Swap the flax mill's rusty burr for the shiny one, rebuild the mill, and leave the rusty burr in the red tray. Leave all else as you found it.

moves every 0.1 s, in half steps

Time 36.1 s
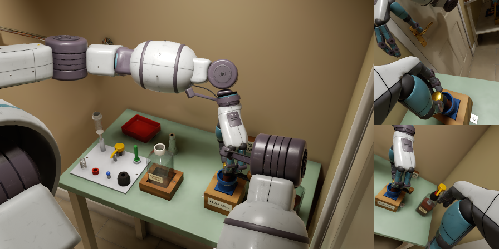C538 R552665395500600500556500583119t521486652i530630654m506630655e506672283 L532686445499600501458499591018t521461653i534423654m509422653e415626491

L499498497499426497500t502486496i499505498m500504499
L499498497499434497500t502489497i499504499m500504499e456468535
L499498497498436499500t502492497i499503499m500502499
L500498496498436499500t502492498i499502499e472496517
L500498496500436500500t502493498e475546504
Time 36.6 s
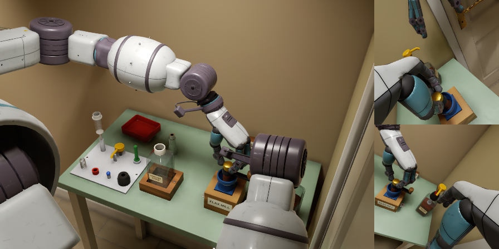C538 R552665395500600500556500583119t521486652i530630654m506630655e506672283 L531686445499600500412499547020t521462653i533422654m509422654e404620500

L499498497501436498500t502490497e480578491
L501498498501434498500t503486496i499505499m499505498e490570485
L502498496503428499500t503484496i499506499m499506498
L502498496502422501500t504483495i499507498m499507498
L502498496502418501500
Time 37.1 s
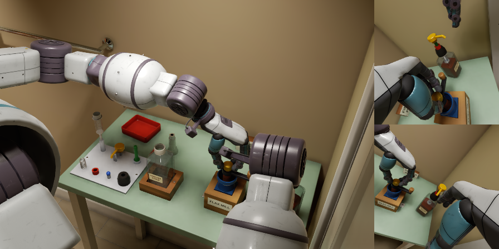C538 R552665395500600500556500583119t521486652i530630654m506630655e506672283 L531686445500600499401500484019t520461653i533422654m508422653e403635496

L504498497504406502500t504485496e553526454
L505498496504398502500t503489498i499505499m500505499
L505498496504406502500t501496499i500501500m500501500e572514439
L503498495504422502500t500499500i500499500m500499500e567496448
L502498496504452502500t500500499i500499500
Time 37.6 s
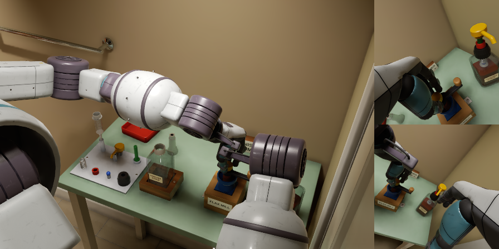C538 R552665395500600500556500583119t521486652i530630654m506630655e506672283 L532686444501600498446499416020t520462653i533422654m508420654e418640483

L501500498503482504500t501501500i500499500m500500499
L500502500503498504500i500498500m500500499
L497500501502514501500t501503500i500496500m500498499
L497500501502556501500t500504500m500497500e461482542
L496500503499594502500m500497500
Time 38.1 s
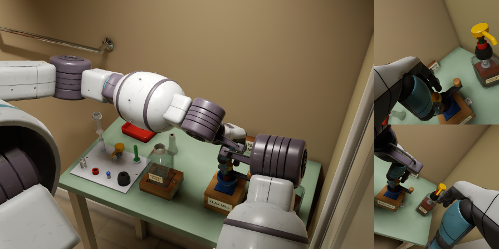C538 R552665395500600500556500583119t521486652i530630654m506630655e506672283 L532686444500600500437500422027t521465653i533418654m508417654e417638485

L494498506498606499500t500502500e426468569
L494500506498604499500t500502500i500499500e433468559
L497498505498594499500t501502500i500498500m501500500e452472542
L501500503496580498500
L503500504496572498500
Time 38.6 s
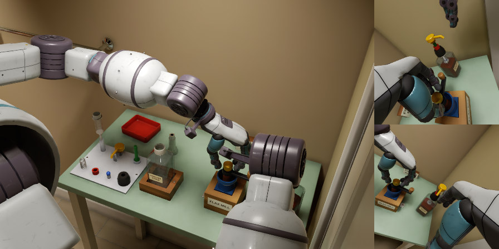C538 R552665395500600500556500583119t521486652i530630654m506630655e506672283 L531686444500600501400500500032t521468653i533416654m509415654e403630498

L500500504496570500500t500501500
L500498504497570501500i500500501
L501500503497568501500
L502500501497568501500
L502500501497572501500
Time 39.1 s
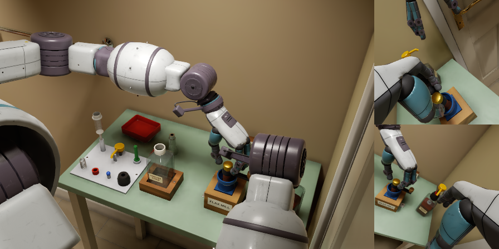C538 R552665395500600500556500583119t521486652i530630654m506630655e506672283 L531686445500600501420500560033t521469653i533415655m509415654e405629498

L501500503498576499500
L502500501498576499500i500502500m500499501e557504459
L502500501499576502500t500497501i500505500m500503501
L503498499499576502500t500496500i500506499m500504500e575476450
L501502498499558502500i500505500m500506500
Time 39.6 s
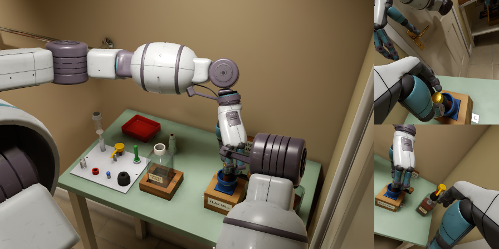C538 R552665395500600500556500583119t521486652i530630654m506630655e506672283 L532686445501600499478501598028t521467653i533420655m509417655e419629487

L502498501501528503500i500501500m500501500
Lt501494499i500503499m500503499
L497500501502496501500t501484496i499508497m499507497
L498500499500470500500t502479494i499511497m499509496
L500500500500438500500t502485496i499508498m500506498e443502546
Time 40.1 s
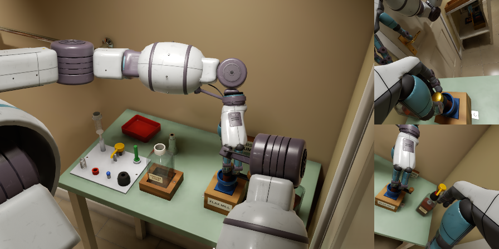C538 R552665395500600500556500583119t521486652i530630654m506630655e506672283 L532686445500600500481500598019t521462652i533423654m509423653e421628486

L498500499500420500500
L498498499500422500500t502485496i499508498
L498500499498428499500e447484542
L499500497499432497500m499506498
L499500497501434498500t503488497i498506498m499505498e465486526
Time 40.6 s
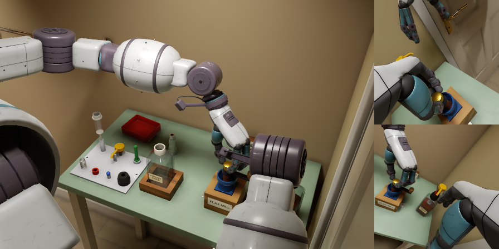C538 R552665395500600500556500583119t521486652i530630654m506630655e506672283 L532686445499600500422500563019t520462653i534424654m509422654e406624498

L499500497500434500500t503489497m500504498e472526510
L499500497500432500500t503490498i499505499m500503499e477556496
L499500497501432498500t503491498
L499500497503428499500
L502500496503424499500t503492498i499505498m500503499
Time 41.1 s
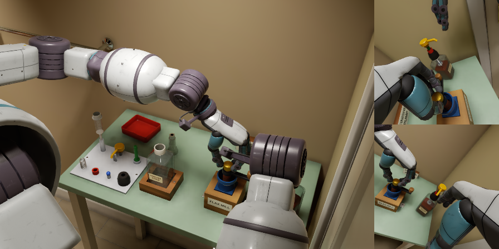C538 R552665395500600500556500583119t521486652i530630654m506630655e506672283 L531685445500600499400500504019t521462653i534423655m509422654e402632498

L502500496502420501500t502493498i499505498
L502500496502410501500t502494498i499504498m500502499
L503500495504398502500i499504499e565526445
L503500495504402502500t501497500i500502500m500501500
L503500495504414502500t500500501i500500501m500500501e570504443
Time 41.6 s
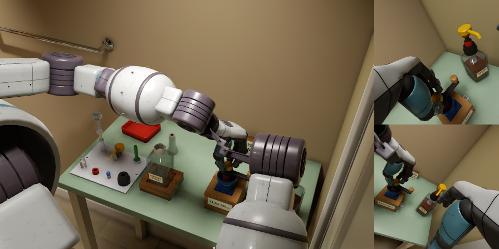C538 R552665395500600500556500583119t521486652i530630654m506630655e506672283 L532685444501600498430499428020t520463652i534423654m509421654e413640487

L502500496504440502500i500499500m500499500
L501500498505472503500t500501500i500499500
Lt500501500i500498500m500500499
L497500501501504503500t500502500i500497500m500500499
L497500501499536502500t500505500i500495500m500497500e475484529
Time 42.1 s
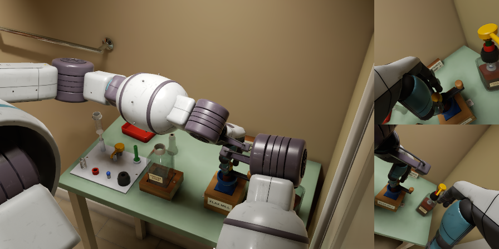C538 R552665395500600500556500583119t521486652i530630654m506630655e506672283 L532685444500600500451500413024t520464653i534421655m509418654e420640481

L497500501500582500500m500496500
L496500503498606499500e424468572
L494500506498606499500i500498500m500499500
L497498505496598498500t501501500i500498500
L501498503496586498500e460472535
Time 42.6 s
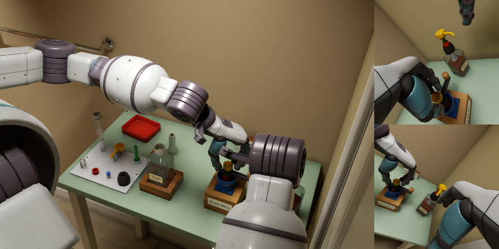C538 R552665395500600500556500583119t521486652i530630654m506630655e506672283 L531686444499600501402499480032t520468653i534416655m509415654e405632496

L503498504496576498500
L501498503496570498500
L500500504496568498500
L500498504498568499500
L501498503497568501500
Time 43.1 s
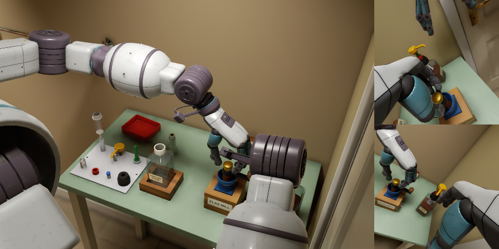C538 R552665395500600500556500583119t521486652i530630654m506630655e506672283 L531685445500600501411500545033t521469653i534415655m509415654e403627499

L502500501497570501500
L504500502497574501500
L504500500498576499500
L503500499500578500500t500498500i500503500m500502500e564500455
L501500498499576502500t500495500i500505500m500504500e572480453
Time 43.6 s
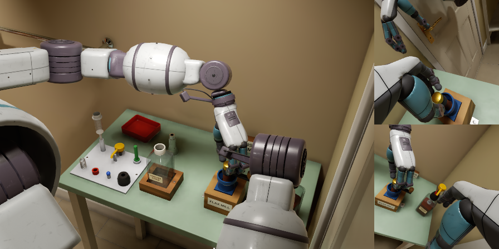C538 R552665395500600500556500583119t521486652i530630654m506630655e506672283 L531686445501600500459500591033t521468653i534416655m509415654e414631491

L503498499499566502500i500505500m500504500
L502500501499540502500t500496500i500504500m500504500e544482470
L500502500502516501500t500499500i500501500m501500500
L499498502502500501500t501493498i499504499m500502499
L498498499500484500500t501485496i499507498m500506498
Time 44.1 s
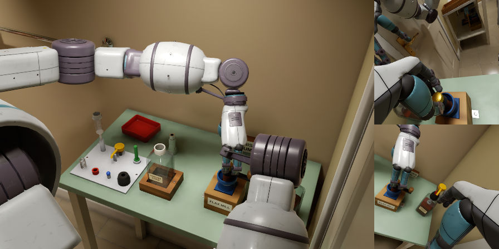C538 R552665395500600500556500583119t521486652i530630654m506630655e506672283 L532685445500600500490500599023t521464653i534421655m509420654e423627485

L498500499500452500500t502480494i498509497m499508497
L498500499502424501500e433502552
L498498499500418500500i499509498m500507498
L499498497498426499500m500506498
L499498497498432499500t502484495e455478537
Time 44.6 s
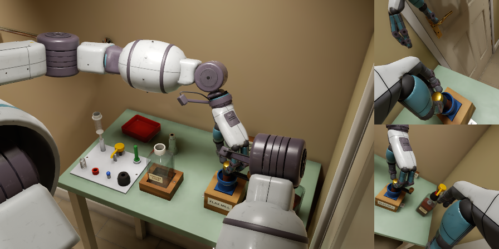C538 R552665395500600500556500583119t521486652i530630654m506630655e506672283 L532685445499600500435499576018t521461652i534423654m509422653e409627495

L499500497499434497500t502486496i499507497m500505498
L499500497501434498500t502488497i499506498m500504499e468506517
L499498497500432500500t502490497i499504498m500503499e473550499
L499500497500432500500t503490498i499504499e483554493
L500500496501430498500t503491498
